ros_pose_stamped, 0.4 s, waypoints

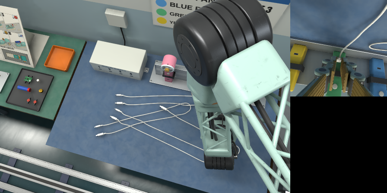R 329 -647 62, -3 -81 -58, 100 -2 -2, 11. Base. Camera 480 -255 1060, 15 -31 -94, -97 -21 -9
pose: {position: {x: 0.3291, y: -0.6469, z: 0.0623}, orientation: {x: 0.631, y: 0.627, z: -0.334, w: 0.312}}
gripper: {position: 0.0114}
base: {forward: 0.0000, left: 0.0000, turn_left: 0.000}

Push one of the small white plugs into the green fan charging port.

pose: {position: {x: 0.3292, y: -0.6536, z: 0.0615}, orientation: {x: 0.630, y: 0.622, z: -0.341, w: 0.315}}
gripper: {position: 0.0062}
base: {forward: -0.0003, left: 0.0004, turn_left: 0.000}
